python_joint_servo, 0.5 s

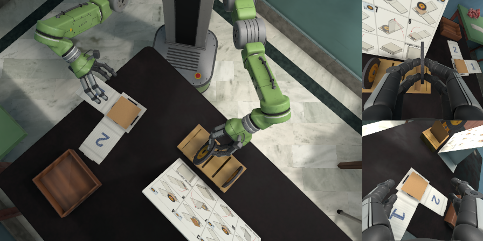R joints 24 -13 83 50 99 -136 33, 551 -209 1022, 35 61 -71, 86 8 50, 116, tips 19 -66 146, 18 66 147, -18 66 147, -18 -67 146. L joints 18 22 64 28 79 -111 94, 705 219 1056, 49 -56 -67, -50 -81 31, 1, tips 18 8 147, 18 -9 147, -18 -9 147, -18 9 146. Torso joints 676. Base. Camera 810 119 1951, -19 -3 -98, -18 98 1
right.servo_j([0.410, -0.224, 1.453, 0.877, 1.720, -2.376, 0.571])
right.gripper.move(0.116)
right.move_thumb(0.019, -0.066, 0.146)
right.move_index(0.018, 0.066, 0.147)
right.move_middle(-0.018, 0.066, 0.147)
right.move_ring(-0.018, -0.067, 0.146)
left.servo_j([0.315, 0.388, 1.122, 0.489, 1.381, -1.929, 1.633])
left.gripper.move(0.001)
left.move_thumb(0.018, 0.008, 0.147)
left.move_index(0.018, -0.009, 0.147)
left.move_middle(-0.018, -0.009, 0.147)
left.move_ring(-0.018, 0.009, 0.146)
torso.move(0.676)
base.move(0.000, 0.000, 0.000)

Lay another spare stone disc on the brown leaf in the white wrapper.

right.servo_j([0.264, -0.153, 1.384, 0.890, 1.575, -2.234, 0.577])
right.move_index(0.018, 0.067, 0.147)
right.move_middle(-0.018, 0.065, 0.147)
left.servo_j([0.156, 0.085, 1.309, 0.560, 1.410, -1.823, 1.819])
left.gripper.move(0.000)
left.move_thumb(0.018, -0.005, 0.141)
left.move_index(0.018, 0.010, 0.138)
left.move_middle(-0.018, 0.009, 0.138)
left.move_ring(-0.018, -0.007, 0.139)
torso.move(0.673)
